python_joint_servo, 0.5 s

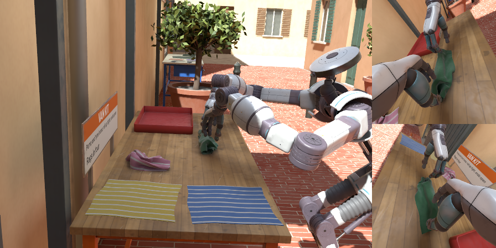R joints 118 46 -69 106 90 -67 -4, 751 -77 942, 2 3 -100, 48 88 4, 54, tips 21 21 153, 30 96 155, 5 95 155. L joints 114 50 -63 105 91 -70 -8, 758 134 942, 3 -2 -100, -51 86 -3, 54, tips 21 -21 153, 30 -95 155, 5 -95 155. Torso joints 271. Base. Camera 881 1900 1459, 0 -97 -26, -100 -2 4
right.servo_j([2.063, 0.812, -1.202, 1.843, 1.579, -1.169, -0.064])
right.gripper.move(0.054)
right.move_thumb(0.021, 0.021, 0.153)
right.move_index(0.030, 0.096, 0.155)
right.move_middle(0.005, 0.095, 0.155)
left.servo_j([1.984, 0.875, -1.093, 1.831, 1.584, -1.224, -0.134])
left.gripper.move(0.054)
left.move_thumb(0.021, -0.021, 0.153)
left.move_index(0.030, -0.095, 0.155)
left.move_middle(0.005, -0.095, 0.155)
torso.move(0.271)
base.move(0.000, 0.000, 0.000)

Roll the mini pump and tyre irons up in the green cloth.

right.servo_j([2.031, 0.753, -1.191, 1.786, 1.692, -1.199, -0.311])
right.gripper.move(0.055)
right.move_index(0.030, 0.095, 0.155)
left.servo_j([1.986, 0.875, -1.093, 1.832, 1.584, -1.225, -0.131])
left.move_middle(0.006, -0.095, 0.155)
